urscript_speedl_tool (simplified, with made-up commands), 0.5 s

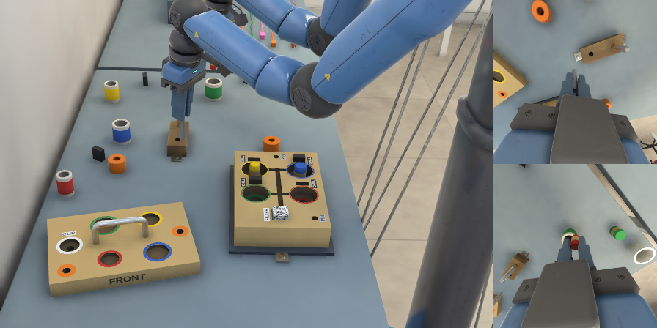R -57 709 1568, -8 99 7, 61 -1 79, 17. L -112 691 1225, -9 99 5, 49 0 87, 11. Base. Camera 827, 2 56 83, 100 -4 0

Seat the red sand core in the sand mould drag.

right: speedl(in_tool([-0.189, -0.123, -0.069, 0.08, -0.01, -0.70]), a=5)
right: rq_move(255)
left: speedl(in_tool([-0.169, -0.166, -0.011, 0.00, 0.00, 0.00]), a=5)
left: rq_move(255)
set_base([0.000, 0.000, 0.000])
